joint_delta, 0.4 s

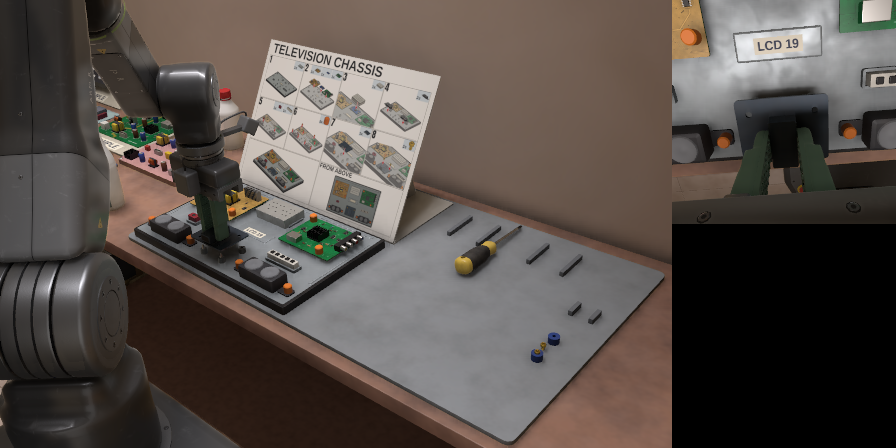R joints -41 39 100 0 41 41, 425 235 770, 0 0 -100, 0 -100 0, 21. Torso joints 351. Base. Camera -167 -620 1355, 61 61 -50, 68 -73 -7

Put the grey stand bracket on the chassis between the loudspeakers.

R501500500498501500494 B500500500
